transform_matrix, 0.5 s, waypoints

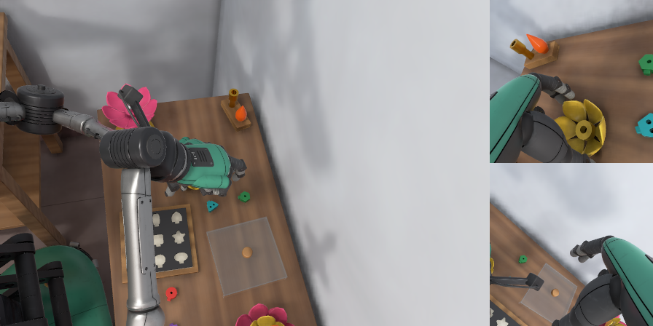R 534 -35 1099, 0 0 -100, 100 0 0, 96, tips 15 -12 123, 24 105 124, 6 106 125, -10 40 66, -21 39 60. L 578 107 839, 0 -1 -100, -84 -54 0, 85, tips 15 4 125, 24 -95 125, 6 -97 125, -10 -40 66, -22 -39 59. Base. Camera 412 -317 1741, 28 40 -87, 92 -37 13
right matrix: 0.000 1.000 -0.001 0.534 1.000 0.000 0.000 -0.035 0.000 -0.001 -1.000 1.099; gripper: 0.096; thumb: 0.015 -0.012 0.123; index: 0.024 0.105 0.124; middle: 0.006 0.106 0.125; ring: -0.010 0.040 0.066; little: -0.021 0.039 0.060
left matrix: 0.544 -0.839 0.003 0.578 -0.839 -0.544 -0.006 0.107 0.007 0.001 -1.000 0.839; gripper: 0.085; thumb: 0.015 0.004 0.125; index: 0.024 -0.095 0.125; middle: 0.006 -0.097 0.125; ring: -0.010 -0.040 0.066; little: -0.022 -0.039 0.059
base: 0.000 0.000 0.000

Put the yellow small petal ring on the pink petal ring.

right matrix: 0.000 1.000 -0.001 0.534 1.000 0.000 0.000 -0.035 0.000 -0.001 -1.000 1.098; little: -0.021 0.038 0.060
left gripper: 0.070; thumb: 0.015 -0.003 0.125; index: 0.024 -0.084 0.125; middle: 0.006 -0.088 0.125; little: -0.021 -0.039 0.059
